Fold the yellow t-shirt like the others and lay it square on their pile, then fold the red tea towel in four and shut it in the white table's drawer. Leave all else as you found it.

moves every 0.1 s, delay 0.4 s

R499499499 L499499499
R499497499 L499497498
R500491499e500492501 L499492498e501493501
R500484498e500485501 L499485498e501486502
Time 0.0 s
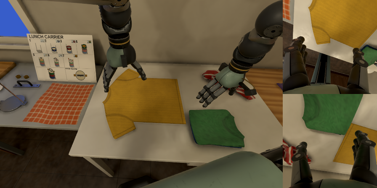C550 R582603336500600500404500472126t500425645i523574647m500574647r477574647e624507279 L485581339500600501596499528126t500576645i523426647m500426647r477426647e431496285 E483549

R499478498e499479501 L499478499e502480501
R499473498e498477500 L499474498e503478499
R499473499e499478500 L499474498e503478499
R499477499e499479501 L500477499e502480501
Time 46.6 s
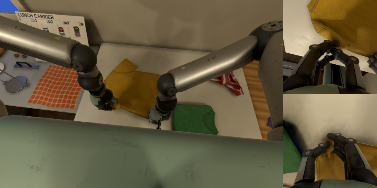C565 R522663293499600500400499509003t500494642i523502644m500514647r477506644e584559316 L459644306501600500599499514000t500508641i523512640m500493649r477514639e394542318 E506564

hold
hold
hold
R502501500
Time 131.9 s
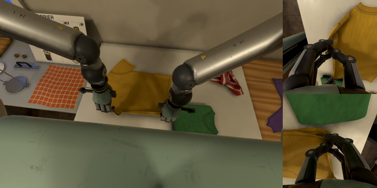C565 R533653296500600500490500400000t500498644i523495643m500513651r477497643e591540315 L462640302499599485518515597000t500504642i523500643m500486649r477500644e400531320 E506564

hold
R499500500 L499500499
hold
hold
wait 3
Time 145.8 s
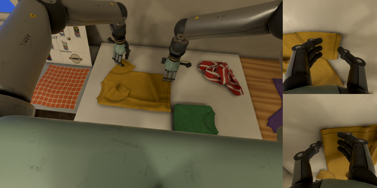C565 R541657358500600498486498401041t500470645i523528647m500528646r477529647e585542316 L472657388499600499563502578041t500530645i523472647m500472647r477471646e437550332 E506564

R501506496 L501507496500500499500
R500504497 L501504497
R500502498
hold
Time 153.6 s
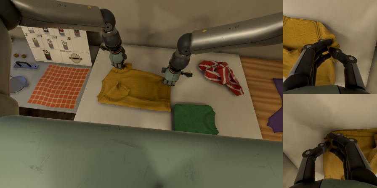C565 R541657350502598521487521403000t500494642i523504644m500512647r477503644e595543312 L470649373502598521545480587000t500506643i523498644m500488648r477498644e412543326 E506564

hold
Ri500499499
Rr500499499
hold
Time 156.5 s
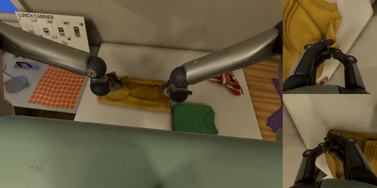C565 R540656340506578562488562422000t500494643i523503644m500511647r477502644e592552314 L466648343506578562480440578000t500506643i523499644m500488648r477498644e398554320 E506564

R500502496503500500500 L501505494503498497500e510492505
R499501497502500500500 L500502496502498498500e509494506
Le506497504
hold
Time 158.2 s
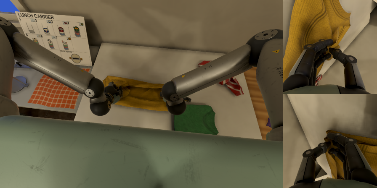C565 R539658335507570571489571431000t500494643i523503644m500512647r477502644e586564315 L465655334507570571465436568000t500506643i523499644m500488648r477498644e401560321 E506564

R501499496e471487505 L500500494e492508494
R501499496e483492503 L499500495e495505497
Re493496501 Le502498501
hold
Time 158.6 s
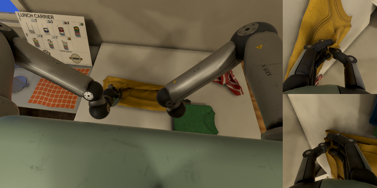C565 R539659334507569572489573432000t500494643i523503644m500512647r477502644e573561319 L465656331507571571464436568000t500506643i523499644m500488648r477498644e401561321 E506564

hold
hold
Rt500507497
Rt500501499i500505501m500496498r500505501 L500498498t500499499i500494502m500505498r500494502
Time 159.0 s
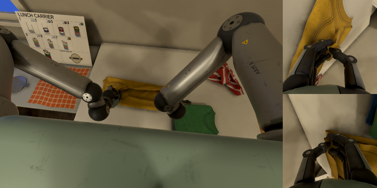C565 R539658333507568573489573433000t500494643i523503644m500511647r477502644e564556320 L465655329507571570462436568000t500506643i523499644m500488648r477498644e399563319 E506564

R500498497t500488501i500516502m500507499r500516502 Lt500512502i500483503m500494499r500484503
Rt500479502i500522502m500514499r500522502 Lt500521502i500482502m500486499r500482502
Rt500479502i500518502m500515500r500519502 Lt500521502i500482501m500485499r500481501
Rt500486501i500511501m500510500r500512501 Lt500514501i500487501
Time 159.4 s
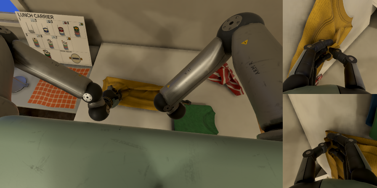C565 R539658333508568573489573433000t500494643i523503644m500512647r477502644e564556320 L464655329507571570463436568000t500506643i523499644m500488648r477498644e399563319 E506564

Li500492500r500493500
hold
Rt500499500
Re498497500
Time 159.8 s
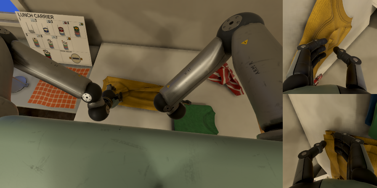C565 R539658333508568573489573432026t500478645i523522646m500522647r477521646e564556320 L464655329507571570463436567026t500522645i523481646m500478647r477480646e399563319 E506564

R500499498 L501499498
Re496496500
R500498498 L501498498
hold
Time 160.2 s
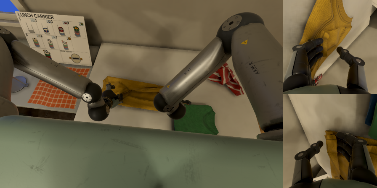C565 R539658333508568573489573433037t500472645i523526647m500527646r477526647e564556320 L464655329507571570463436567037t500528645i523474646m500473646r477474646e399563319 E506564

R500498497e496497500
Re495497500 L501498499
hold
R501498498e496495500
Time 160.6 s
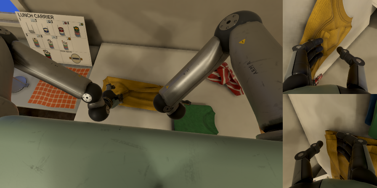C565 R539658333508568573489573433037t500472645i523526647m500527646r477526647e562555320 L464655329507571570463436567037t500528645i523474646m500473646r477473646e398563319 E506564

Re491492500 L501498498
R500498497e491494500
Re492495500
hold
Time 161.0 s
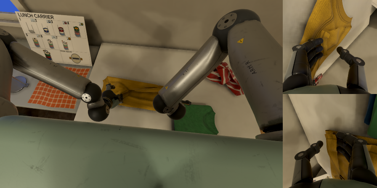C565 R539658332508568573489573433037t500472645i523526647m500527646r477527647e560555320 L464655329507571570463436568038t500528645i523474646m500473646r477473646e398564318 E506564

hold
hold
hold
R500498497 L501498498499500500500
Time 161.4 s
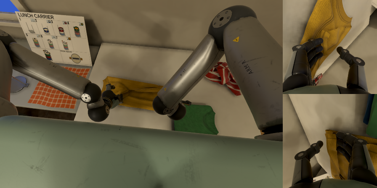C565 R539657332508568573489573433037t500472645i523526647m500527646r477527647e556552321 L464654328507571570463436568038t500528645i523474646m500473646r477473646e397564318 E506564

R500497496499500500500 L502497496498501501500
R500496493497499500500 L504496492497502501500
R500495492496499501500 L504495492496502501500
R500494491495500501500 L505494493496502502500e464533455
R499493491495500501500 L502494496497502502500e469531454
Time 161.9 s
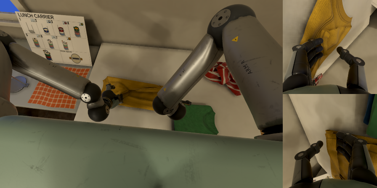C565 R539657332508568573489573433037t500472645i523526647m500527646r477527647e555552320 L464654328507571570463437568038t500528645i523474646m500473646r477473646e396564317 E506564

R499495493496500501500 L500495498e486515474
L501496500e498503494
Le501499501
Le501498501
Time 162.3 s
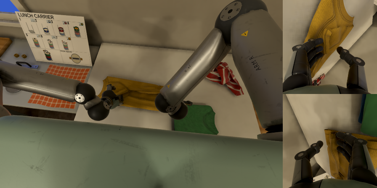C565 R539656329507572569489569429037t500472645i523526647m500527646r477527647e559548321 L465653325507575565466440572038t500528645i523474646m500473646r477473646e382576302 E506564

hold
hold
hold
Le501506496
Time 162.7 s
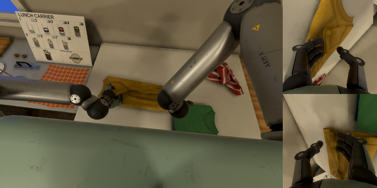C565 R539654328506575566488566426037t500472645i523526647m500527646r477527647e562545321 L465652326507576564467441574038t500528645i523474646m500473646r477473646e379580296 E506564

Le502513493
Le503516491
L501499499500500501500e503517491
Le504517491
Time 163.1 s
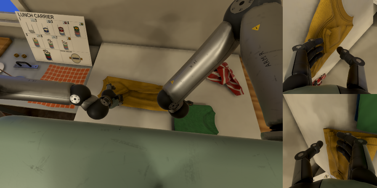C565 R539654328506575566488566426037t500472645i523526647m500527646r477527647e562545321 L465652326507576565467441573038t500528645i523474646m500473646r477473646e379579296 E506564

Le505518492
Le506520492
R501498499499500500500 Le505520488
R501495500497500500500 L501499500499501501500e499518481
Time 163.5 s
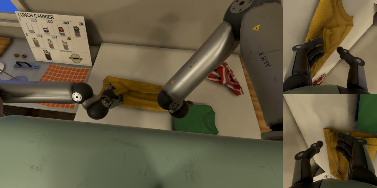C565 R538654328506575566488566426037t500472645i523526647m500527646r477527647e562545321 L465652325507576564467441574038t500528645i523474646m500473646r477473646e380586292 E506564

R500493501494499501500e531486497 L508496501499503500500e500521472
R499492502493499501500e542486494 L517493502499504499500e506533460
R500492502492499501500e540488492 L514492503499503500500e511540448
R500491502492499502500e537488491 L497494504498500502500e512538438
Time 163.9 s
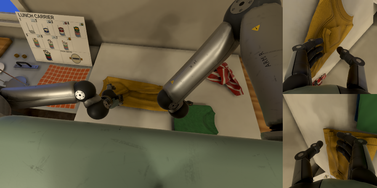C565 R539655328507575566488566426037t500472645i523526647m500527646r477527647e563545321 L465652325507576564467441574038t500528645i523474646m500473646r477473646e382594288 E506564

R500491503490500502500e537491489 L496492507499501503500e528539436
R501490504489500501500e539493487 L502489509500502502500e553546434
R502489505488499502500e537496486 L496492507498501503500e571544433
R503489507486499502500e534497486 L494493507497501504500e581533446
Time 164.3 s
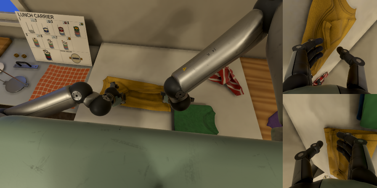C565 R539652329506582558488558419037t500472645i523526647m500527646r477527647e576538319 L469650327509578561471443577038t500528645i523473646m500473646r477473646e384607270 E506564

R504488508484499502500e526495487 L497492507496501504500e582522467
R504489508484500502500e517492490 L499492509496502504500e573513487
R504490508485500502500 L500492508497502503500e558507499
R502493506489499501500 L501493506498502502500e537503505
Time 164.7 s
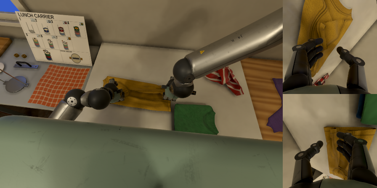C565 R539648331504590543488543411037t500472645i523526647m500527646r477527647e592535314 L466649330507581558474446580038t500528645i523473646m500473646r477473646e406626238 E506564

R501495504493500501500 L500495503498501501500e519501506
R500497501 L500496501e507501505
R500498499499500500500 Le500501504
hold
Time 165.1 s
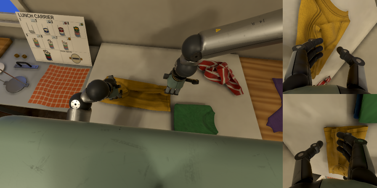C565 R540644334502598521487521403037t500472645i523526647m500527646r477527647e600532309 L465647332505586551479451584038t500528645i523473646m500473646r477473646e438633228 E506564

hold
hold
hold
hold
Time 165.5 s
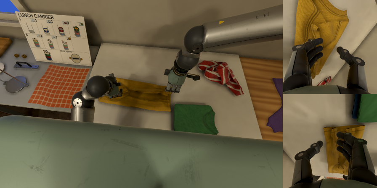C565 R541643335501599514487514402037t500472645i523526647m500527646r477527647e601532309 L465646333505587549481452586038t500528645i523473646m500473646r477473646e444633229 E506564

R499500499
hold
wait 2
Le490500502
Le474500502
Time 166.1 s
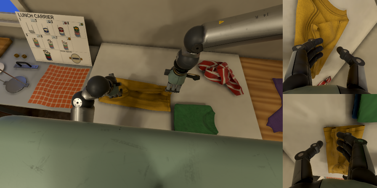C565 R541643335501599514487514402037t500472645i523526647m500527646r477527647e600532309 L465646333505587550481452586038t500528645i523473646m500473646r477473646e443633229 E506564

Le464499504
Le462497506
L500500499e463496508
Le465495510
Le467494512
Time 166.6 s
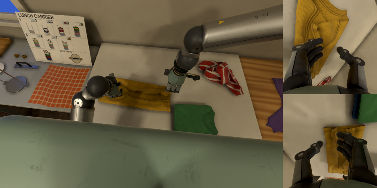C565 R541643335501599514487514402037t500472645i523526647m500527646r477527647e600532309 L465646333505587550481452586038t500528645i523473646m500473646r477473646e438633229 E506564

Le469493514
Le471492516
Le473492518
Le475492520
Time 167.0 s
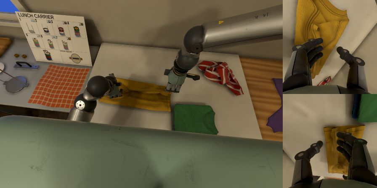C565 R541643335501599514487514402037t500472645i523526647m500527646r477527647e601532309 L465646333505587550481452586038t500528645i523473646m500473646r477473646e422631232 E506564

L500500498e477491522
Le479490524
Le482489526
Le485489526
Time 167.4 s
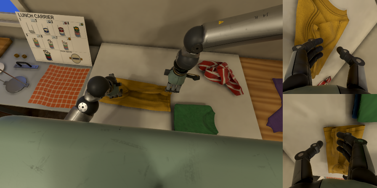C565 R541643335501599514487514402037t500472645i523526647m500527646r477527647e601532309 L465646333505587550481452585038t500528645i523473646m500473646r477473646e409628239 E506564

Le487489527
L500500499e489489528
Le490488529
Le492487530
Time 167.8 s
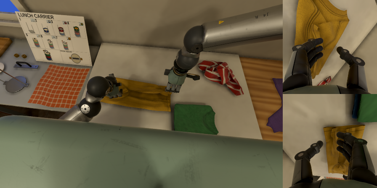C565 R541643335501599514487514402037t500472645i523526647m500527646r477527647e601532309 L465646333505586550481452585038t500528645i523473646m500473646r477473646e398623249 E506564

L500499498e494486531
Le496486530
Le498486530
Le500485531
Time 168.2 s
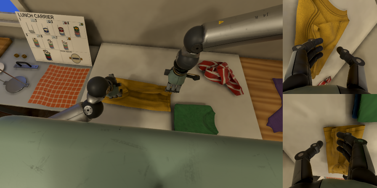C565 R541643335501599514487514402037t500472645i523526647m500527646r477527647e601532309 L465646333505586550481451585038t500528645i523473646m500473646r477473646e392617261 E506564

L500499499499500501500e501486527
L500499499e502493515
Le502499505
hold
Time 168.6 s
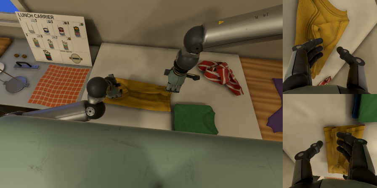C565 R541643335501599514487514402037t500472645i523526647m500527646r477527647e601532309 L465646333505586551481451585038t500528645i523473646m500473646r477473646e389610274 E506564

hold
hold
R501499500500502500500t500496500i500504500m500503500r500503500 Lt500503499i500496500m500497500r500496500
R501499500500504500500t500494500i500506500m500506500r500506500 L501498499t500506499i500494500m500494500r500494500e501504496
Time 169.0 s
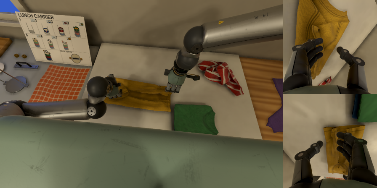C565 R541643335501599514487514402037t500472645i523526647m500527646r477527647e601532309 L465646333504587550481452586038t500528645i523473646m500473646r477473646e389606281 E506564

R500498499500506501500 L501496499t500505500e501504495
R500497499499509501500 L500495499e501503496
R501497499499513501500 L500494500e500502497
R500497500499515501500 L501493500e500502498
